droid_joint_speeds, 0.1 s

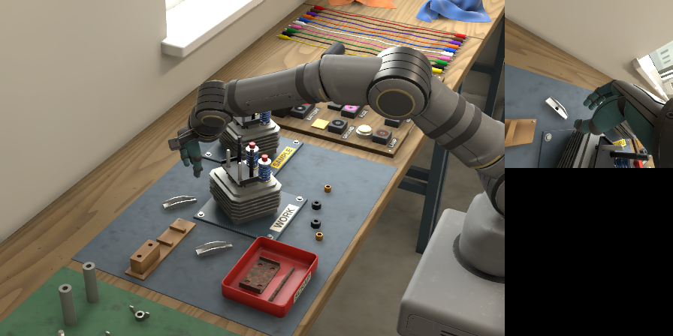R joints -28 45 -23 72 -20 45 63, 631 54 97, -3 -3 -100, 79 -62 0, 30, tips 13 18 104, 17 60 105, 3 62 105. Torso joints 499. Base. Camera 9 1082 887, 36 -75 -55, -90 -44 2

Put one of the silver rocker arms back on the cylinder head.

[0.09, 0.45, 0.06, -0.39, 0.09, -0.06, 0.10, 0.80, 0.011, 0.079, -0.023, 0.000, -0.049, -0.013, 0.000, -0.032, -0.003, 0.000, 0.000, 0.000, 0.00]
